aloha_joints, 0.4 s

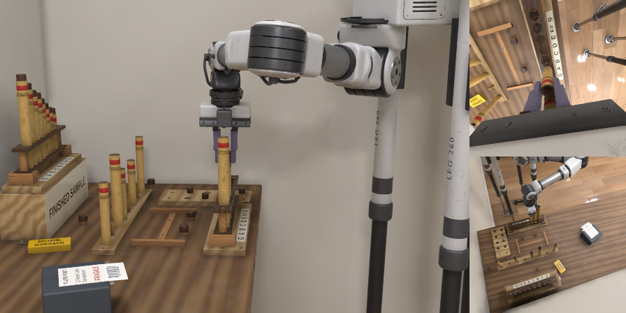R joints -43 101 89 140 83 82 13, 514 -145 936, 0 -1 -100, -94 33 0, 23. Torso joints 656. Base. Camera 898 1299 1308, -26 -93 -24, -96 27 -1
[-0.753, 1.761, 1.559, 2.451, 1.442, 1.423, 0.220, 0.21, 0.656, 0.000, 0.000, 0.000]

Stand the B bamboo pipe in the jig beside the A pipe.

[-0.752, 1.761, 1.562, 2.451, 1.445, 1.421, 0.220, 0.34, 0.656, 0.000, 0.000, 0.000]
